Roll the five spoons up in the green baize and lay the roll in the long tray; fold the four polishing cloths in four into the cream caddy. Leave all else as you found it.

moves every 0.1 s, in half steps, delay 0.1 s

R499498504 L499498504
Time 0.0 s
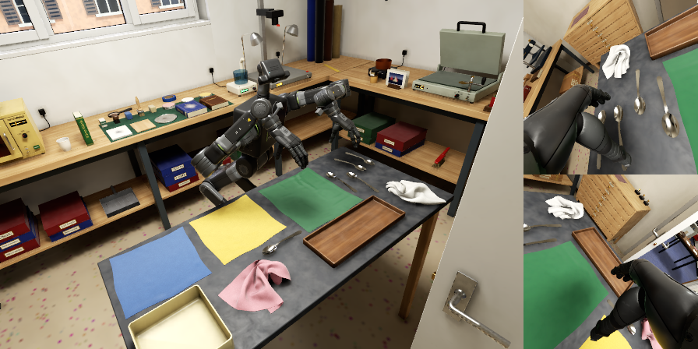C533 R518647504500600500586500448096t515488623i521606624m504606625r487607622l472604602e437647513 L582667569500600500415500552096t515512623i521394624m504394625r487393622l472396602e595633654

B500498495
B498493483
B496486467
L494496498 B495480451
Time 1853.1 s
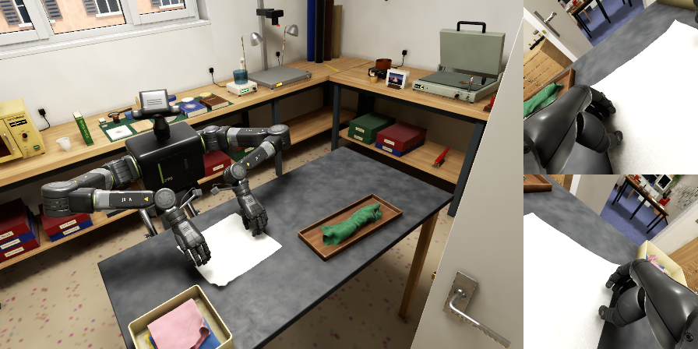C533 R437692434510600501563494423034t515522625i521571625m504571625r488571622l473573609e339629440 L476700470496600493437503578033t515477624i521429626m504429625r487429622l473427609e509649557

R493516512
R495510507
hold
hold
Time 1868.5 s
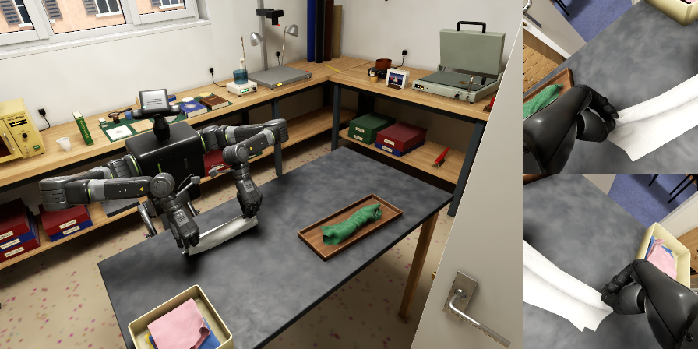C533 R431682440493597523558523422000t519544624i524553626m508549626r488547621l473549609e340625442 L472682472480597514442477578000t512452621i522445626m505443626r488451621l472450609e506640553

R521530474514500509500i494475488 L523528474513500511500
R521530474513500511500 L520528475513500511500
R520526475511500511500 L522528476512500509500
R517524477510500508500 L519526477510500508500
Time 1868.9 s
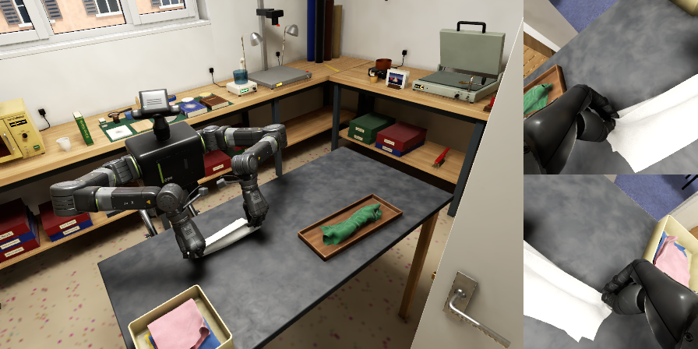C533 R434688435486594532556534425000t519544624i524554627m508549626r488547621l473549609e347629440 L476688466473594523444465575000t512452621i522445626m505443626r488451621l472450609e504644548

R514522480511500506500 L516522480510500508500
R513520482509500505500 L513518483509500505500
R511516483506500507500 L513516483507500505500
R509514486506500507500 L512514485507498505500
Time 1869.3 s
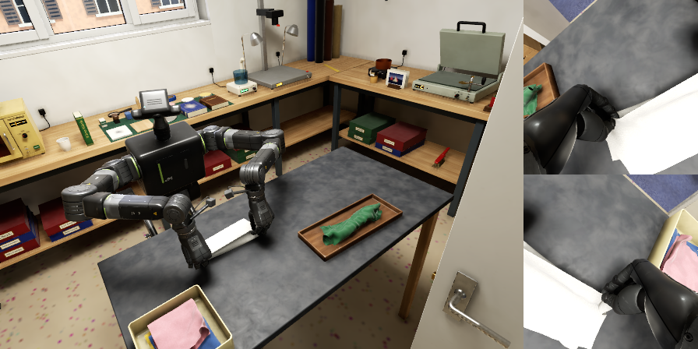C533 R438693431481590539554543428000t519544624i524554627m508549626r488547621l473549609e354634440 L479693462468590530446457573000t512452621i522445626m505443626r488451621l472450609e502647542

R509512488505500504500 L511512489505498504500
R509510488505500504500 L510510491505500504500
R505506491 L507506494
R503504497e514500503 L504504495502500501500
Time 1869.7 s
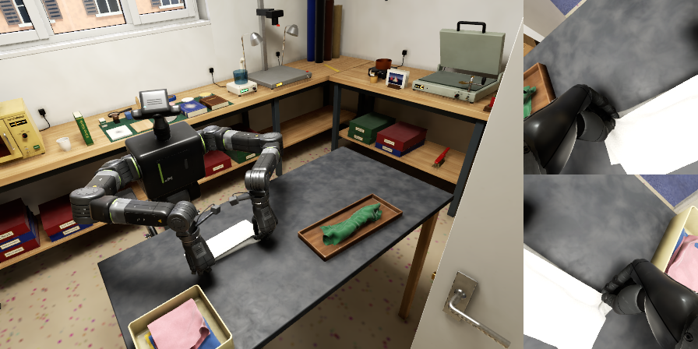C533 R440696428478588543553547429000t519544624i524554627m508549626r488547621l473549609e359636440 L482696459465588533447452570000t512452621i523445626m505443626r488451621l472450609e500648539

R500502500500500500500
hold
hold
hold
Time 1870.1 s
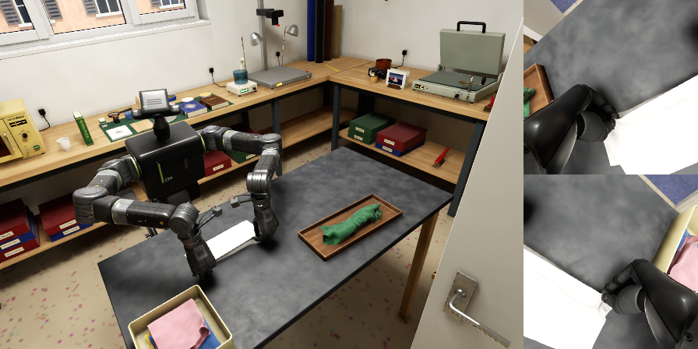C533 R440697427478587543552548430000t519544624i524554627m508549626r488547621l473549609e360636440 L482697458465587534448452570000t512452621i523445626m505443626r488451621l472450609e499649538

L501498503502500501500
R498496499498500499500 L502498501505500504500
R498496499497500497500 L503496499508500507500
R498494499495500496500 L504496495512500509500
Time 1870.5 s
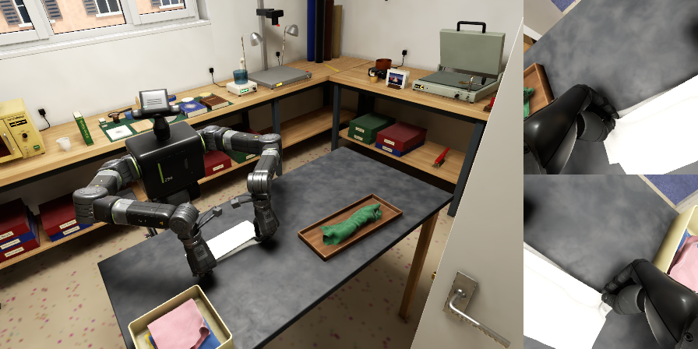C533 R440697427478587543552548430000t519544624i524554627m508549626r488547621l473549609e360636440 L482697458464586535448450569000t512452621i523445626m505443626r488451621l472450609e499649537

R500494500493500495500 L504494495515500512500
R500494500493500495500 L505494493517500513500
R500496500491500495500 L507494494518500513500
R501496498491500495500 L507496494518500513500
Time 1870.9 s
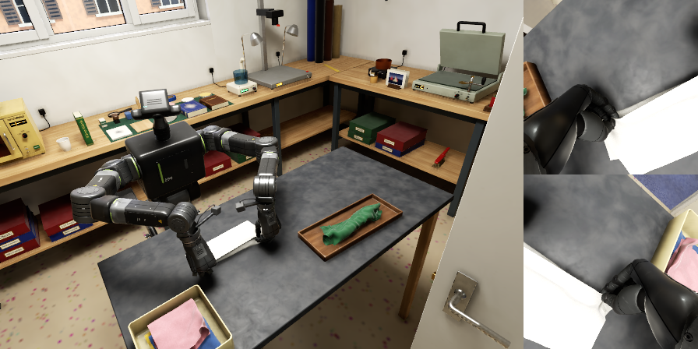C533 R441696427481590540554544428000t519544624i524554627m508549626r488547621l473549609e358635440 L483696457458580543452440564000t512452621i523445626m505443626r488451621l472450609e494649531

R501496498491500495500 L507498494518500513500
R501498498492500493500 L507498492518500513500
R498498499492500493500 L507498492517500513500
R498498499493500495500 L503498497514500509500
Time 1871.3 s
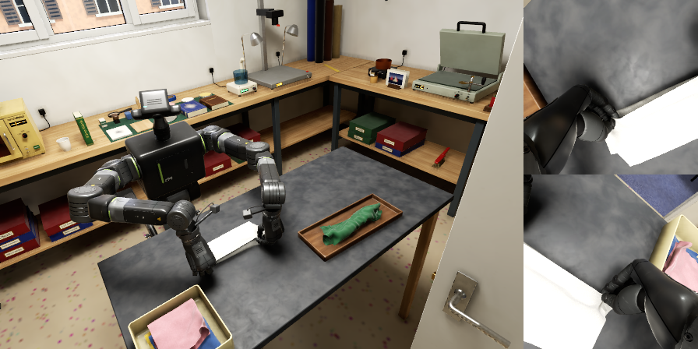C533 R442696426485593534556536425000t519544624i524554627m508549626r488547621l473549609e356635440 L485695455450568554459426554000t513452621i523445626m505443626r488451621l472450609e480650518

R498496499494500498500 L499496504507500505500
R499498502496500499500
L501496509500500500500
R501498503
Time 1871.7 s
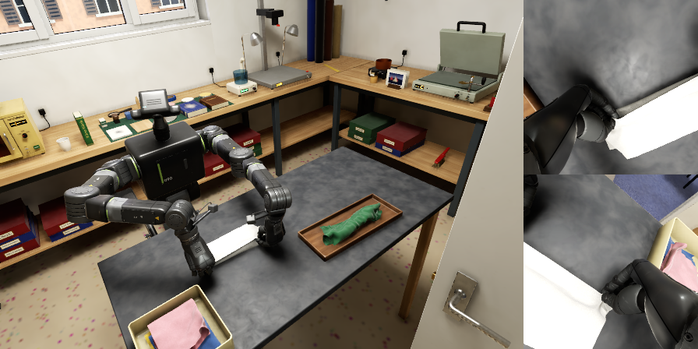C533 R441696425487594531556533424000t519544624i524554627m508549626r488547621l473549609e355634439 L484695455448563557462423551000t513452621i523445626m505443626r488451621l472450609e471650512

hold
hold
L500498506
hold
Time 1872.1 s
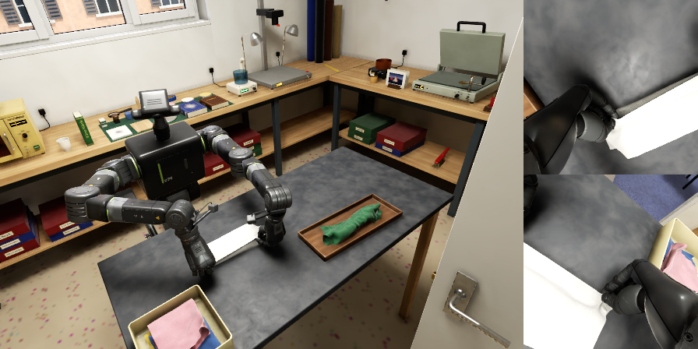C533 R442696425487594531556533424000t519544624i524554627m508549626r488547621l473549609e355634439 L484695455448563557462422551000t513452621i523445626m505443626r488451621l472450609e470650512

hold
hold
hold
L500500504495500496500
L497498507490500492500
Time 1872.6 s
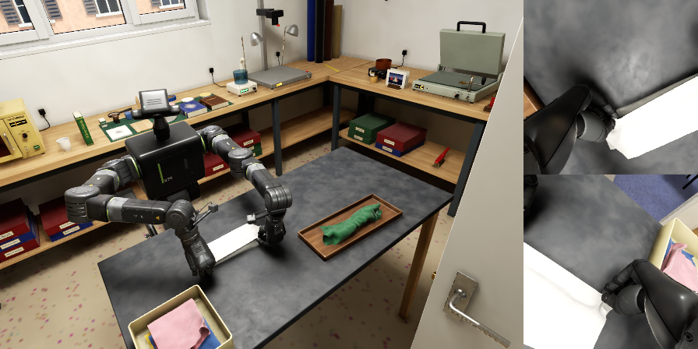C533 R442696425487594531556533424000t519544624i524554627m508549626r488547621l473549609e355634439 L485695455448563557462423551000t513452621i523445626m505443626r488451621l472450609e470650512

L498498512488500491500
L496498511483498489500
L495498509476498485500e567492560
L495498509475500482500
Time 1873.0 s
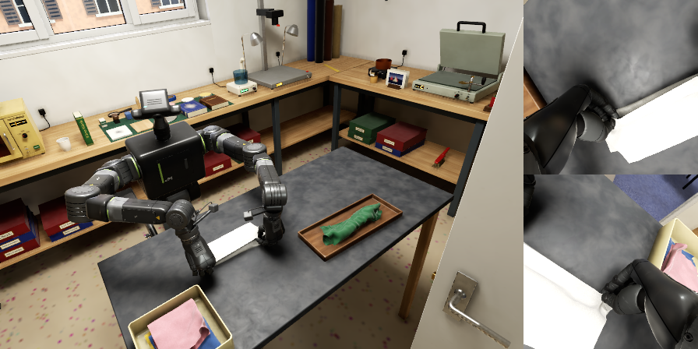C533 R442696426487594531556533424000t519544624i524554627m508549626r488547621l473549609e355634439 L484695455452570552458429556000t513452621i523445626m505443626r488451621l472450609e485650522

L495498509477500483500
L496498505485500490500
hold
hold
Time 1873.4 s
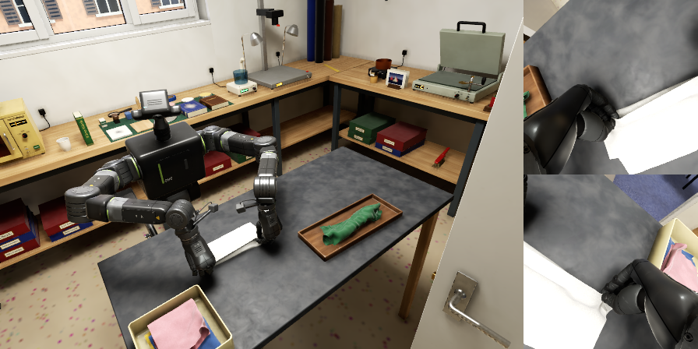C533 R442696426487594531556533424000t519544624i524554627m508549626r488547621l473549609e355635439 L484696456460582541451444566000t513452621i523445626m505443626r488451621l472450609e495648532

L499498502498498499500
hold
hold
Lt506477487i497519491m500511494l500499500
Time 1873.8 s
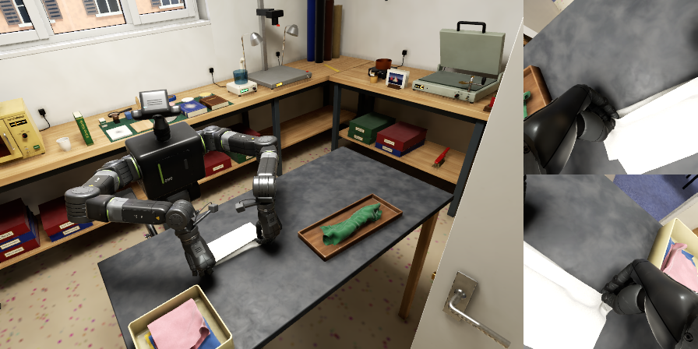C533 R442696425487594531556533424000t519544624i524554627m508549626r488547621l473549609e355635439 L484696455460583540450444566000t513452621i523445626m505443626r488451621l472450609e495648532

Lt505489494i498510495m500505496r499494501l499494500
Lt503509501i498497499m500496498r499488501l499490500
Lt503520503i499489500m500491499r500484501l500483500
Lt503522504i499488500m500491500r500489499l501487500
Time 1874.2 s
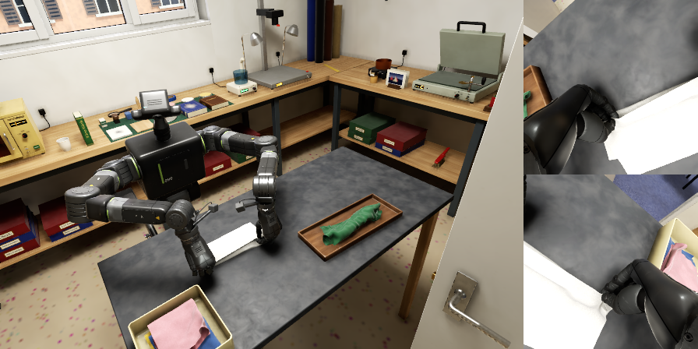C533 R442696425487594531556533424000t519544624i524554627m508549626r488547621l473549609e355635439 L484696456460583540450444566000t513455621i522443625m504441625r487443622l471443609e495648532

Lt501517503m500493501r500493499
Lt500506501i500497500l501497500
Lm500499500l500499500
Lt500499500m500501500
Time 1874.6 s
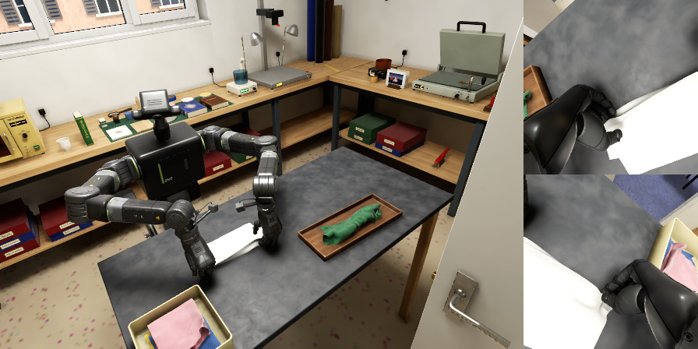C533 R442696425487594531556533424000t519544624i523554627m508549626r488547621l473549609e355635439 L484696456460583540450444566025t515473624i521433625m504434626r487434621l472431609e495648532

Lt500499500m500501500
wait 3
L499494502498502499500
L499488502495504496500
L499480502490508492500
L500474500485510488500
L499470502482514487500
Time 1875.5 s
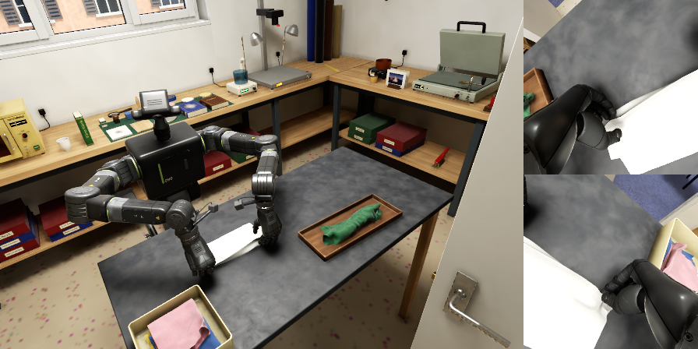C533 R442696425487594531556533424000t519544624i523554627m508549626r488547621l473549609e355635439 L484694455463585538450448569024t515473624i521433625m504434626r487434621l472431609e496647533

L499470504482518487500
L497470507481522489500
L496474511481526489500
L494476515482528491500
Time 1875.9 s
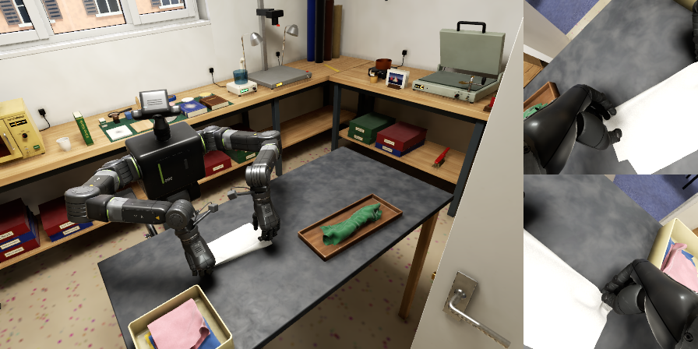C533 R442696425487594531556533424000t519544624i523554627m508549626r488547621l473549609e355635439 L484689456477593529457463582024t515473624i521433625m504434626r487434621l472431609e500644540

L492478516484530492500e518494532
L491478518483530494500
L491480518481530493500
L493482519481530495500
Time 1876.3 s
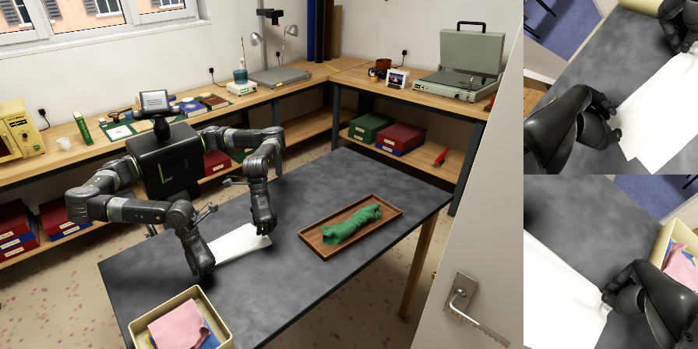C533 R442696425487594531556533424000t519544624i523554627m508549626r488547621l473549609e355635439 L483685458486596523471474592024t515473624i521433625m504434626r487434621l472431609e503644545

L492484521484532496500
L490488522486532497500
L487492523488534498500
L486498525492534499500
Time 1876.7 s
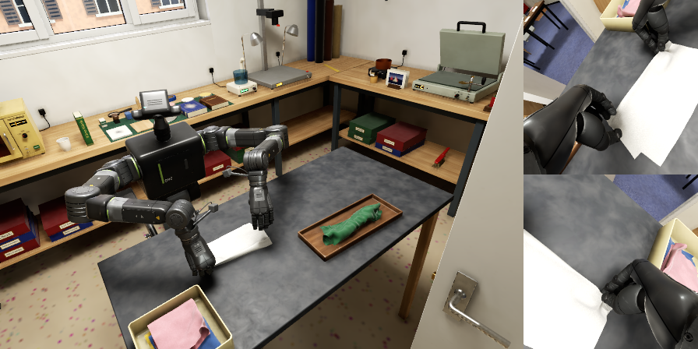C533 R442696426487594531556533424000t519544624i523554627m508549626r488547621l473549609e355635439 L482682461494599514491486599024t515473624i521433625m504434626r487434621l472431609e507645552

L486498525494534500500
L486500525494534500500
L486500525492536499500e509514522
L486500527492536499500e508510524
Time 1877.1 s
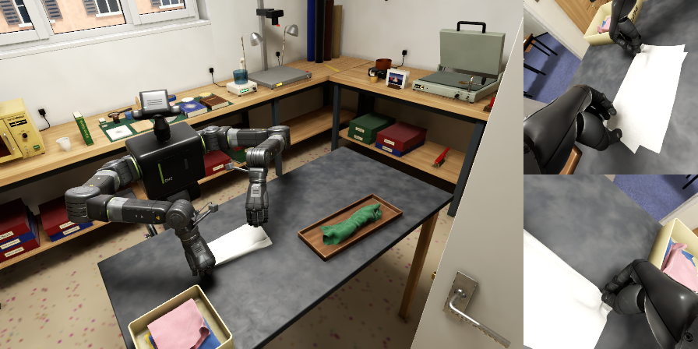C533 R442696425487594531556533424000t519544624i523554627m508549626r488547621l473549609e355635439 L480683466498600509517492598024t515473624i521433625m504434626r487434621l472431609e510649559

L486498527494536500500
L486500527493536502500
L486502527493534502500
L486504525493534502500
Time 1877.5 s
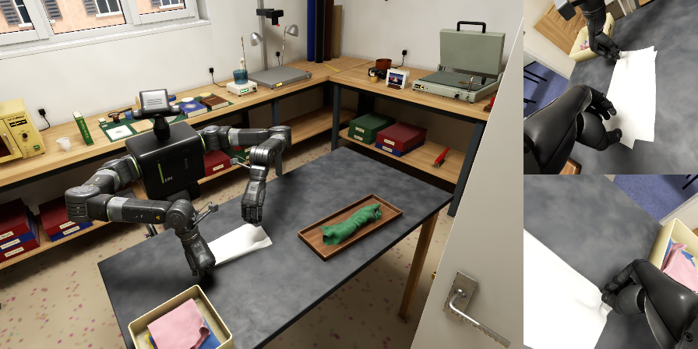C533 R442696426487594531556533424000t519544624i523554627m508549626r488547621l473549609e355635439 L477683471499600504541497591024t515473624i521433625m504434626r487434621l472431609e511652563

L487506523495536502500
L488510521495536502500
L487514518497536501500
L487516518497536501500
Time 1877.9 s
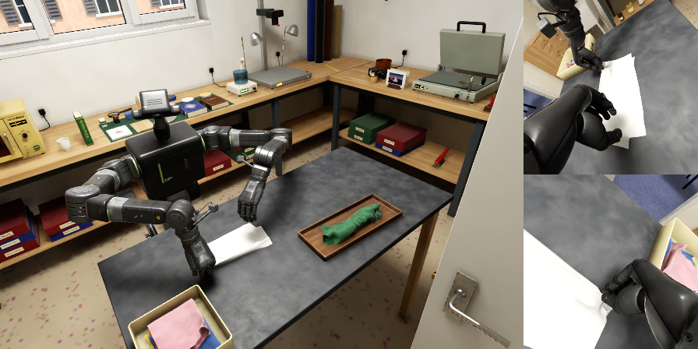C533 R442696426487594531556533424000t519544624i523554627m508549626r488547621l473549609e355635439 L475684474498600500559501581024t515473624i521433625m504434626r487434621l472431609e512655565

L487516517497534501500
L487516517497530501500
L489512513497526501500
L492510510497520501500e500504496
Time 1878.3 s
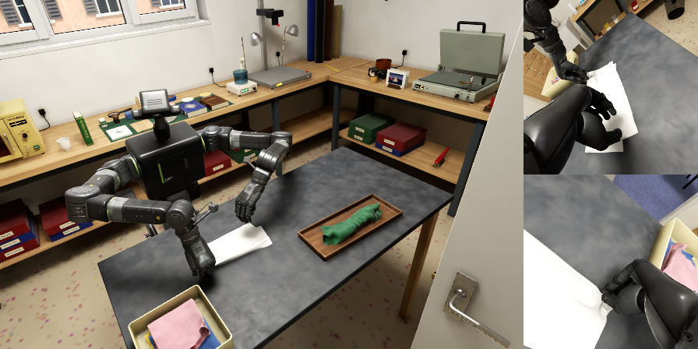C533 R442696426487594531556533424000t519544624i523554627m508549626r488547621l473549609e355635439 L473688478498600498577503563024t515473624i521433625m504434626r487434621l472431609e511660564

L495506507500512500500
L497500503500506500500
hold
hold
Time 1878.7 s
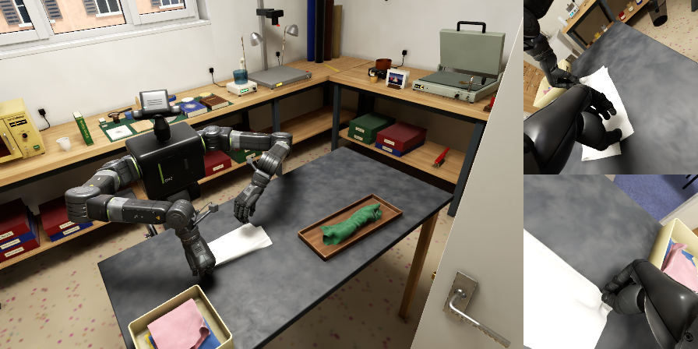C533 R442696426487594531556533424000t519544624i523554627m508549626r488547621l473549609e355635439 L472690479497600498582503557024t515473624i521433625m504434626r487434621l472431609e511660564

hold
L497502501500502500500
L497508501500504500500
L494516498499510497500
L493524497499514497500
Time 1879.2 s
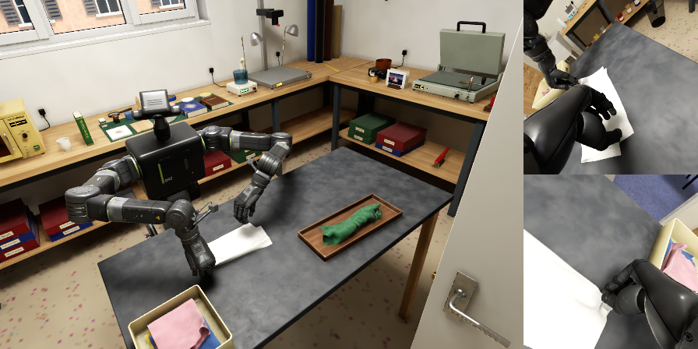C533 R442696426487594531556533424000t519544624i523554627m508549626r488547621l473549609e355635439 L472690479497600498583504556024t515473624i521433625m504434626r487434621l472431609e511660564

L493528497499516497500
L494530498499514497500
L494526498498510499500
L496520499
